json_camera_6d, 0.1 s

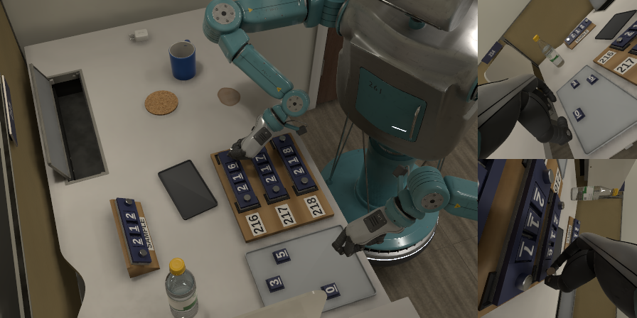R -16 -20 1507, -63 19 75, -44 71 -55, 8, tips 15 26 125, 16 54 125, 6 44 66. L 253 193 1208, 0 62 79, 95 -26 20, 22, tips 16 -21 107, 16 -73 108, 7 -44 74. Base. Camera 1228, 0 -62 -79
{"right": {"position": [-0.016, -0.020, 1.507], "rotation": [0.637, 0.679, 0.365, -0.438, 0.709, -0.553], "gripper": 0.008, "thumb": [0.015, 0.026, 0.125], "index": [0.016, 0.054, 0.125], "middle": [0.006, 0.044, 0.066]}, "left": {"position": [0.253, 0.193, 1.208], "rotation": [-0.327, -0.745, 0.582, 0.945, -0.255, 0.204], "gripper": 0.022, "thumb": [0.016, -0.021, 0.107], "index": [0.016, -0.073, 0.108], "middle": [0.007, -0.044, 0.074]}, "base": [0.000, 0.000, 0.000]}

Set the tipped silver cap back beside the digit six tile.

{"right": {"position": [-0.017, -0.037, 1.489], "rotation": [0.666, 0.654, 0.357, -0.422, 0.726, -0.543], "gripper": 0.000, "thumb": [0.016, 0.034, 0.123], "index": [0.017, 0.047, 0.123], "middle": [0.006, 0.045, 0.064]}, "left": {"position": [0.253, 0.193, 1.208], "rotation": [-0.327, -0.745, 0.582, 0.945, -0.255, 0.204], "gripper": 0.022, "thumb": [0.016, -0.021, 0.107], "index": [0.016, -0.072, 0.108], "middle": [0.007, -0.044, 0.073]}, "base": [0.000, 0.000, 0.000]}
